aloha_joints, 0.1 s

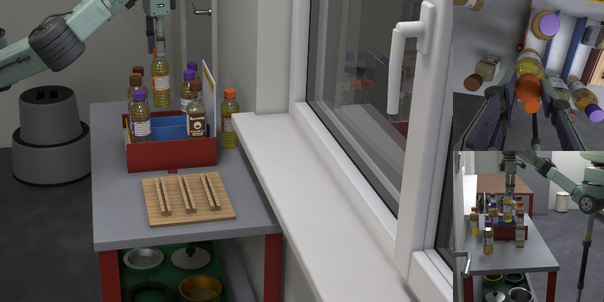R joints 72 111 -63 96 116 -112 40, 647 -144 263, 1 0 -100, -9 -100 0, 28. Torso joints 612. Base. Camera 61 -1822 816, 38 82 -43, 91 -42 0
[1.251, 1.941, -1.098, 1.675, 2.020, -1.960, 0.691, 0.23, 0.612, 0.000, 0.000, 0.000]

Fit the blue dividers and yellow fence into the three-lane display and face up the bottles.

[1.304, 1.972, -1.124, 1.678, 2.053, -1.934, 0.620, 0.15, 0.613, 0.000, 0.000, 0.000]
